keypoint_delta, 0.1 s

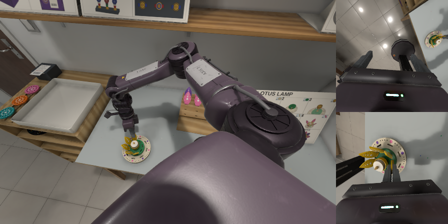R -183 630 314, 8 94 -33, -22 34 91, 3. L -460 295 -8, 0 100 0, 71 0 71, 110. Base. Head -45 53. Camera 717, 0 81 59, 100 0 0

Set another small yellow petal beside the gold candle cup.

R500502500499502504501499496 L500500500 B500500500 E500500
